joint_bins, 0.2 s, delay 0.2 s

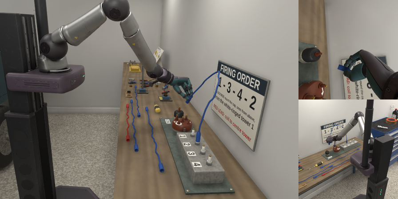R joints 17 61 37 97 5 -32 -84, 694 128 977, 62 -25 -74, 58 78 22, 9, tips 15 34 124, 24 58 126, 6 59 125, -10 43 56, -22 42 51. Torso joints 798. Base. Camera 525 -989 1329, -3 95 -32, 100 5 5

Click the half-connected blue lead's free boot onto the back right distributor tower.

139 130 123 136 101 115 119 0 128 128 128 128 128 128 128 128 128 128 128 128 128 128 128 128 128 128 128
